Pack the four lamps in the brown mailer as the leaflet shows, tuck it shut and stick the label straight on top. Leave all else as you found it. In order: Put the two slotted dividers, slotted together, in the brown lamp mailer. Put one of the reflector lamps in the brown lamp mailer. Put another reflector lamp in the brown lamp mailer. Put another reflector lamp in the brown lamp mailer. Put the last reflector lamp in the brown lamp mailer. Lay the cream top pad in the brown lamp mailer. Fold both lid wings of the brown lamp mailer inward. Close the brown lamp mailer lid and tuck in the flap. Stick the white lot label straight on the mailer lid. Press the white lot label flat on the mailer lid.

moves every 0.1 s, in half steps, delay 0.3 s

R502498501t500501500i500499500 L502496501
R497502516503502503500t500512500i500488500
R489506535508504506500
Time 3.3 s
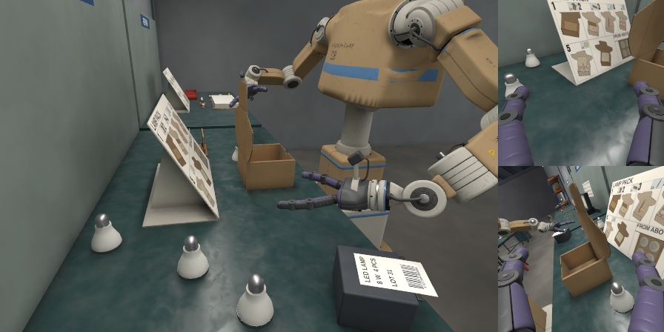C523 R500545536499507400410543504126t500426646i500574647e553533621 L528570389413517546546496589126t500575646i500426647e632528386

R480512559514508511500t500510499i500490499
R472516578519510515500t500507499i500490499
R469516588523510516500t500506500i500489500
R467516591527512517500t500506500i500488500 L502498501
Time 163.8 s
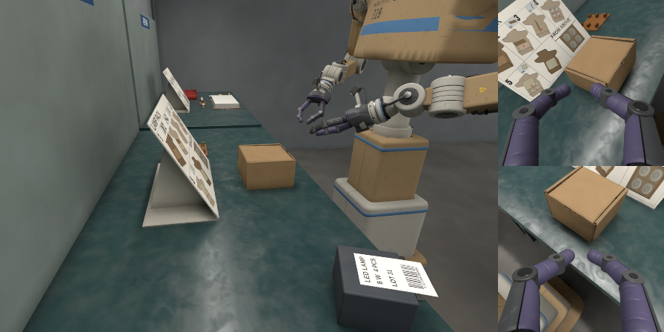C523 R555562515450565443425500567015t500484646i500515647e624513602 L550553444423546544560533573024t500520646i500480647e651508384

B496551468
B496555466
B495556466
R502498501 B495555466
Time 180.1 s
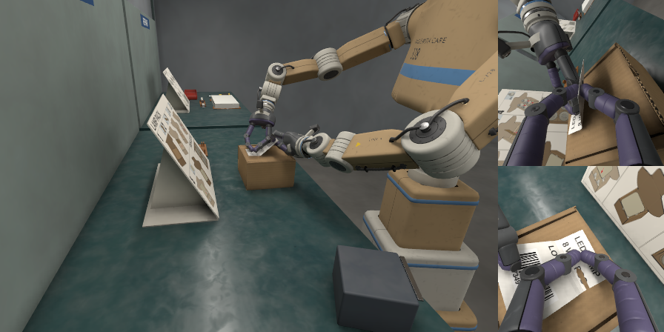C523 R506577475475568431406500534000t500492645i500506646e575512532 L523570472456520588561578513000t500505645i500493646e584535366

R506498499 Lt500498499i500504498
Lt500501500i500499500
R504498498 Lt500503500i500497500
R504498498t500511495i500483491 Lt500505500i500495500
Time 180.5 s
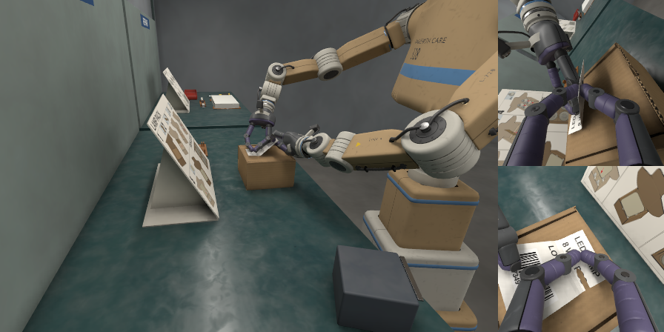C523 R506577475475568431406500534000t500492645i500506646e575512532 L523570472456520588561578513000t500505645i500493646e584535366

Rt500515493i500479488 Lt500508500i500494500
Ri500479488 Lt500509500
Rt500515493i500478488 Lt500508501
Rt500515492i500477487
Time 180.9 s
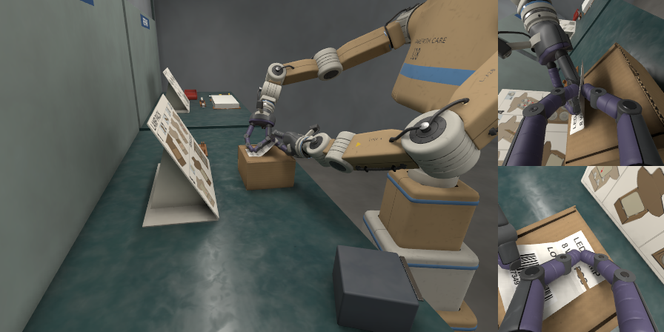C523 R506577475475568431406500534000t500493645i500505646e575512531 L523570472456520588561578513001t500508645i500490646e584535366

R506498499t500516492i500476486 Lt500503501
R506500499i500475485 L501496498
R506504499t500518490i500472483 L501494498t500500501
R504504498t500518491i500473484 L500494500
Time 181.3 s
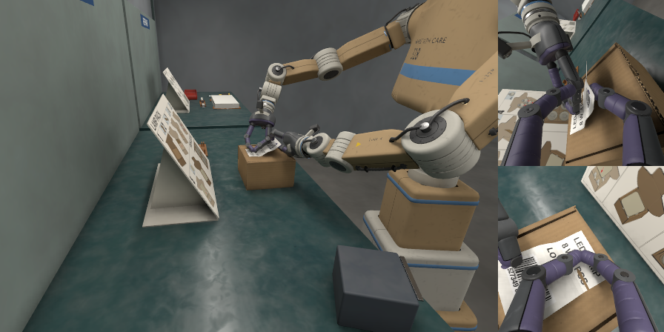C523 R506577475475568431406500534000t500494645i500505646e575512531 L523570472456520588561578513015t500517646i500486646e584535366

R504508498t500519490i500472483 L500494500t500498500
R506510499t500522488i500468480 L498494499t500498500
R506512499t500525486i500465476 Lt500498500
R506514499t500527483i500461471 L500496497
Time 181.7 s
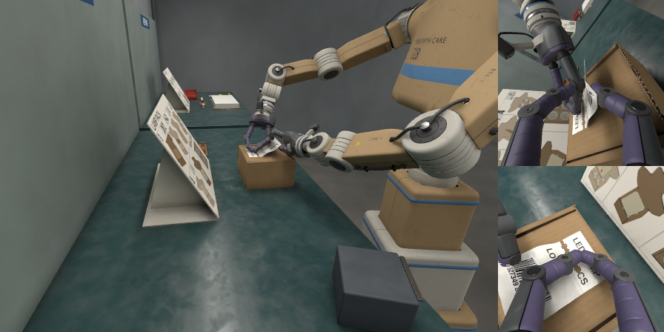C523 R506578475475568431406500534000t500494645i500504646e574512531 L523569472456520588561578513016t500518647i500486646e583535366

Rt500530480i500458467
Lt500499499
L500496500
Lt500499499
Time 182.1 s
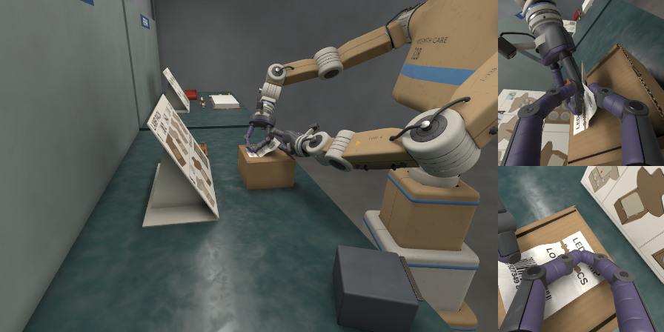C523 R506578475475567431406500534000t500494645i500504646e574512530 L523569472456520588561578513014t500516647i500486646e583535366

Lt500499500
hold
hold
R507512498 L506498499
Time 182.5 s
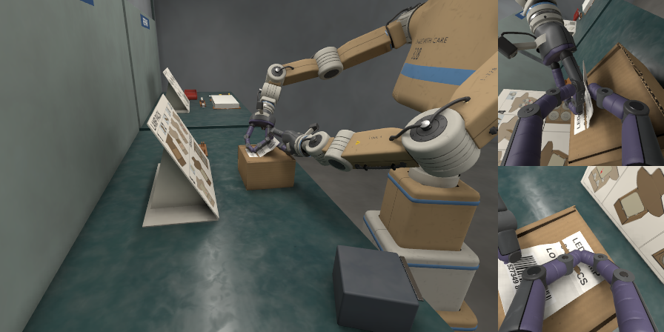C523 R506578475475567431406500534000t500495645i500504646e574512530 L523569472456520588561578513013t500515646i500486646e583535366

R507510498 L510498500
L512496502
L512496502
L512496502501502498500
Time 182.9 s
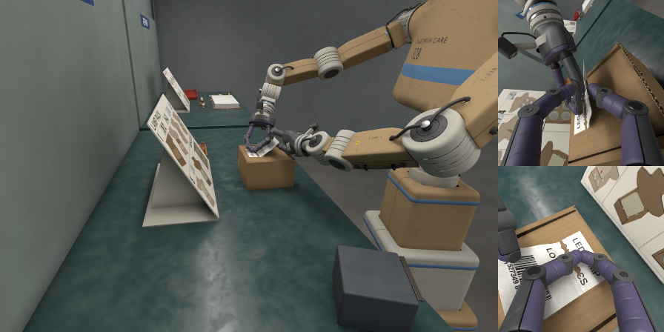C523 R506578475475568431406500534000t500495645i500504646e574512530 L523569472456520588561578513012t500515646i500486646e583535366

L512496502
L510496500
L507498498
L506498499
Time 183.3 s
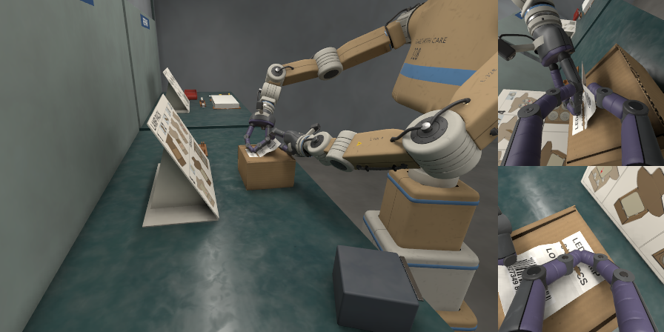C523 R506578475475568431406500534000t500495645i500504646e574512530 L524569472456520588561578513013t500516647i500486646e584535366

L506498499
L507498501
hold
L506498499e497496500
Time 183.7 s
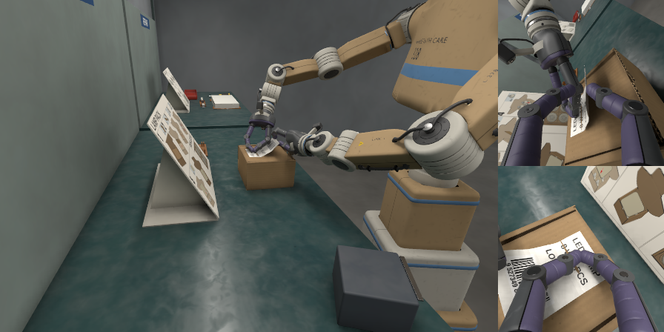C523 R506578475475568431406500534000t500495645i500504646e574512530 L526569472456520588561578513012t500515646i500486646e584536365

L507498501e497496500
L507498501e500498500
L507496501
L506496499
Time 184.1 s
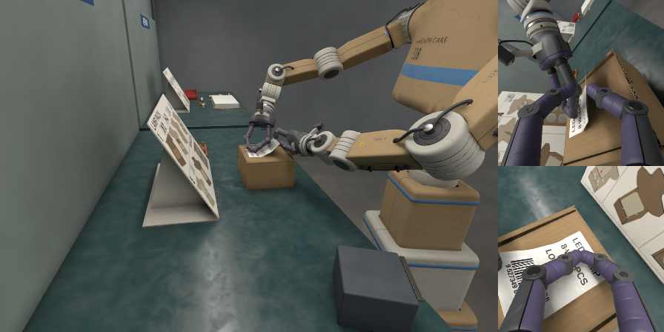C523 R506578475475568431406500534000t500495645i500504646e574512530 L527569473457520588561578513012t500515646i500486646e584536365

L506498499
L507498501
L507498501
L507498501
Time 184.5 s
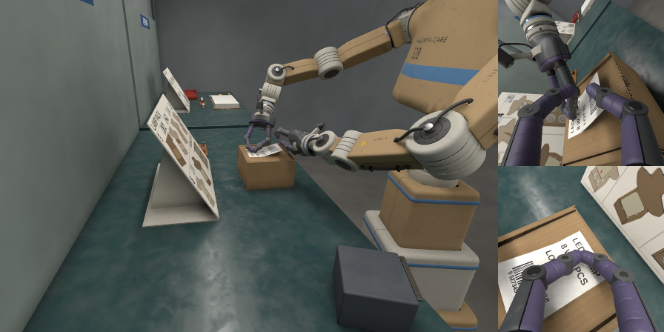C523 R506578475475568431406500534000t500495645i500504646e574512530 L528569473457520588561578513012t500515646i500486646e584536365

L510498500
L513496500
R506508499 L517494501
R506500499 L528490497
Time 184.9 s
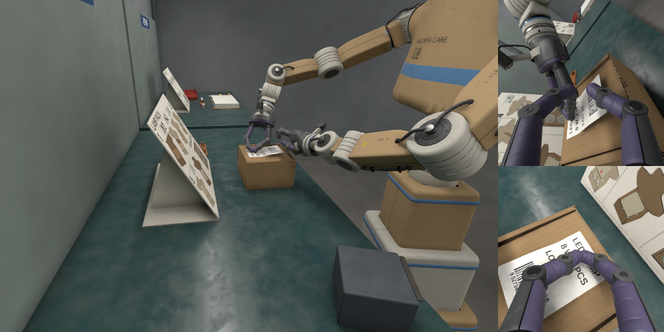C523 R506578475475568431406500534000t500495645i500504646e574512530 L529569473456520588561578513012t500515646i500486646e585536364

R506492502 L540484492
R516484505497500500500 L545476485
R528480507493500502500i500458466 L546468481
R542488509489500504500 L542470480
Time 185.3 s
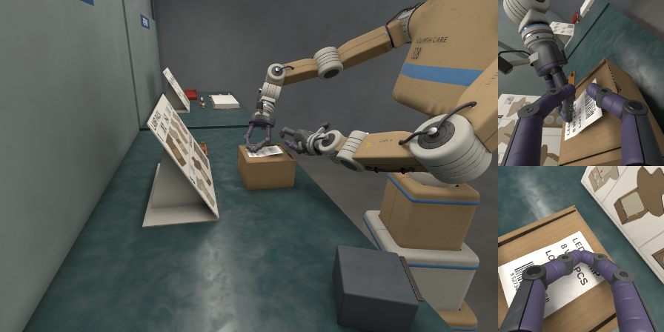C523 R506578475475568431406500534000t500495645i500504646e574512530 L533568473457520588561578513012t500515646i500486646e586537363

R549496509488498505500 L532474483
R539508509489498504500 L520480488
R525516505493500502500 L513486490e497494487
R512518502 L506492492e495494493
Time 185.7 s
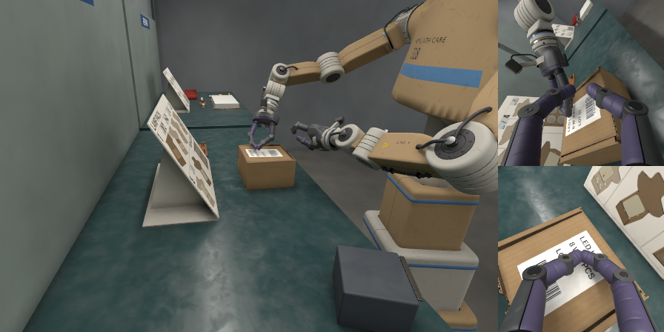C523 R510575476474565429406500534000t500495645i500505646e580517538 L541563469456520588561578513012t500515646i500486646e590538355

R506516499t500524485i500464474 Le496498499
R504510498t500518490i500472482
R504510498t500519489i500470481
Rt500528480i500459466 L500498500
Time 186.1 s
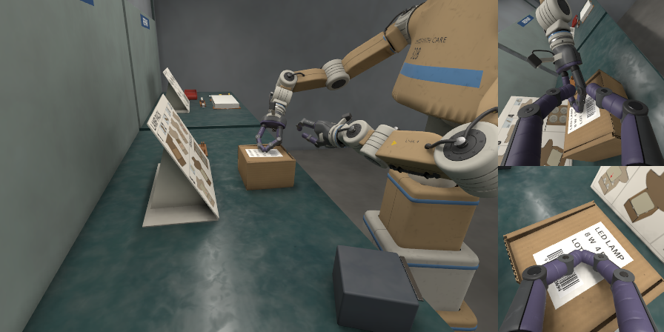C523 R515578478473561425406500534000t500495645i500504646e586522542 L544560467456520588561578513012t500515646i500486646e591537352

R504512498501500498500t500529480
hold
Ri500458467
hold
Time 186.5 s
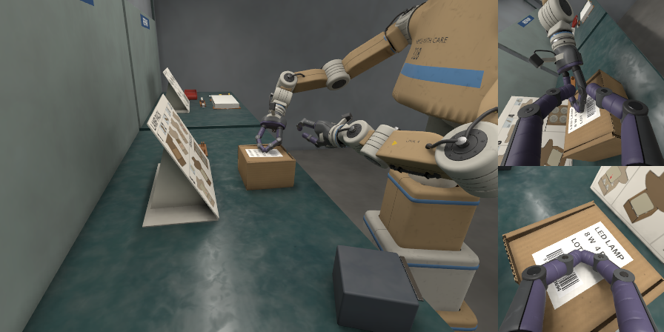C523 R515578478473560425406500534000t500495645i500504646e586522542 L544560467457520588561578513012t500515646i500486646e590537352

hold
R504498498
R508488499
R522482502
R536482506t500529481i500458466
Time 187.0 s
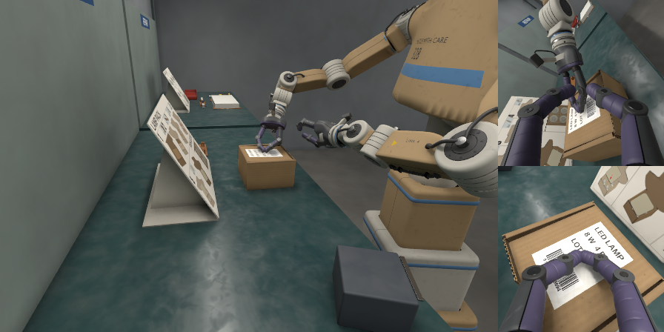C523 R515578478473560425406500534000t500495645i500504646e586522542 L544560467457520588561578513012t500515646i500486646e590537352

R538490508499500502500e527508527
R535498505e524508522
R523508503
R512516502
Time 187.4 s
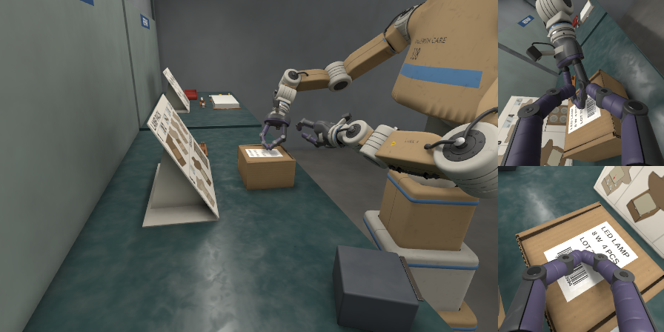C523 R520576479473561425406500534000t500495645i500505646e589524546 L544560467457520588561578513012t500515646i500486646e590537352

R506518499t500526483i500461470
R504516498t500520487i500468478
R506512499t500514492i500476486
Rt500523485i500465474
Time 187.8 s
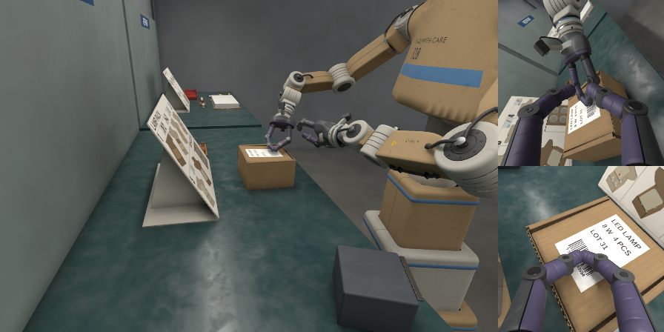C523 R524578480473560425406500534000t500495645i500505646e594526549 L544560467457520588561578513012t500515646i500486646e590537352

Rt500528481i500460467
Ri500459467
Rt500529481
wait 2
R506498499t500525484i500463472 L505494497t500512500i500488500
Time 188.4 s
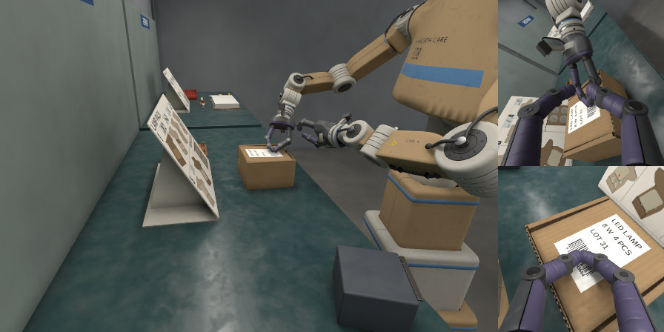C523 R524579479472559424406499534000t500495644i500504645e594526549 L544560467457520588561578513012t500515646i500486646e590537352

R506482499t500507494i500484489 L508492494t500514500i500486500
R506462505t500485501i500513500 L510488490
R510448513t500478502i500524501 L514484489
R514438527t500480502 L517480486
R515430538t500489501 L517480486
R518424548 L514484489
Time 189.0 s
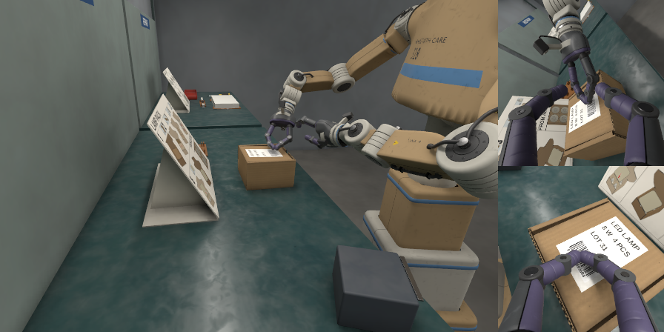C523 R524575480473560425406500534000t500491644i500505644e594526550 L545559466457520588561578513037t500527646i500474646e591537351

R519428546 L510488490
R517438540 L509490492
R513456529 L507492495
R509474515
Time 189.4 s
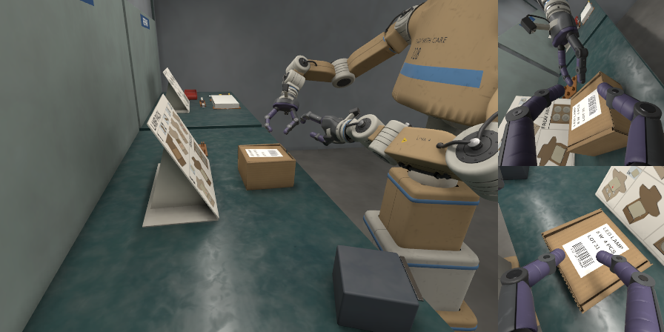C523 R527562488472560425406500535039t500472646i500527647e597521558 L548556464457520588561578513040t500529646i500472646e592536347

hold
hold
hold
hold
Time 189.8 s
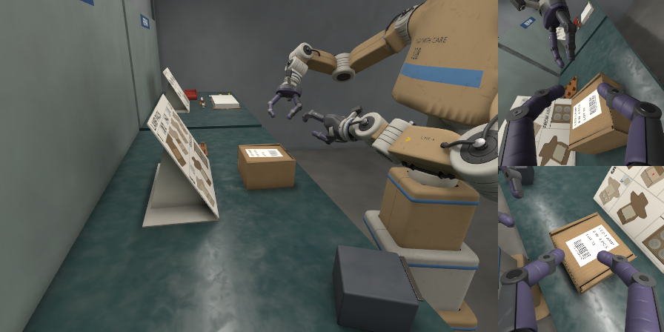C523 R529552495472560425406500534040t500471646i500528647e599517563 L549554463457520588561578513040t500529646i500472646e592536346

hold
hold
hold
L503498497
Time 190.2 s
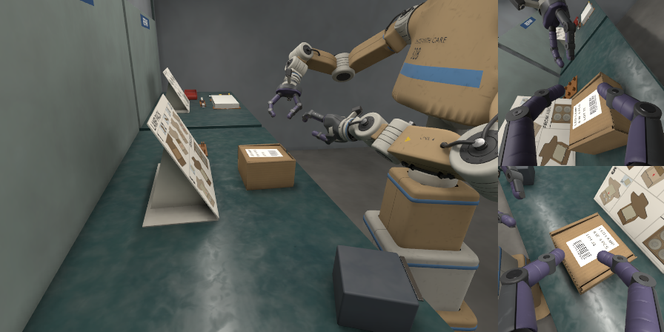C523 R529552495473560425406500534040t500471646i500528647e599517563 L549554463457520588561578513040t500529646i500472646e592536346

hold
hold
hold
hold
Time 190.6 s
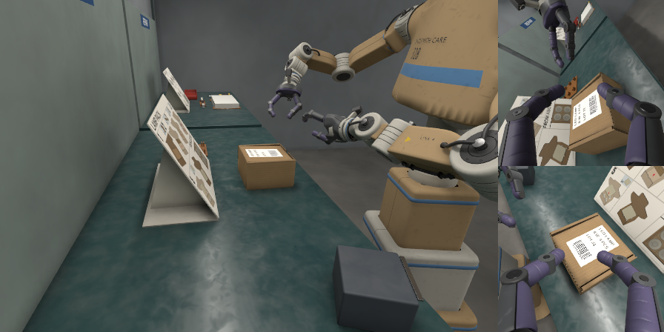C523 R529552495473560425406500534040t500471646i500528647e599517563 L549554463457520588561578513040t500529646i500472646e592536346

done
